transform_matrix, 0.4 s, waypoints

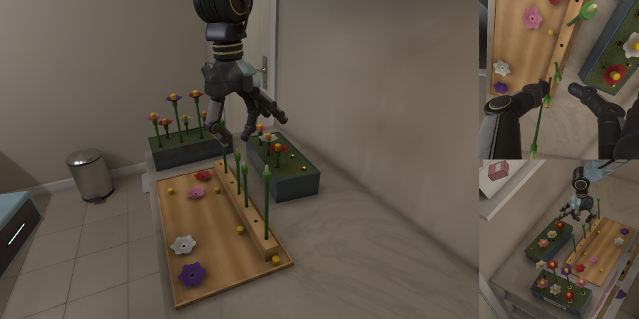R 621 278 217, 3 2 -100, 89 45 4, 28, tips 0 -27 176, 30 125 157, 0 25 178, -30 125 157. Camera 543 -266 479, 13 85 -51, 98 -18 -5
matrix: -0.447 0.894 0.033 0.621 0.895 0.447 0.019 0.278 0.002 0.038 -0.999 0.217; gripper: 0.028; thumb: 0.000 -0.027 0.176; index: 0.030 0.125 0.157; middle: 0.000 0.025 0.178; ring: -0.030 0.125 0.157

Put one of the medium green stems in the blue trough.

matrix: -0.446 0.894 0.033 0.620 0.895 0.446 0.017 0.278 0.001 0.037 -0.999 0.176; thumb: 0.000 -0.026 0.176; middle: 0.000 0.024 0.178
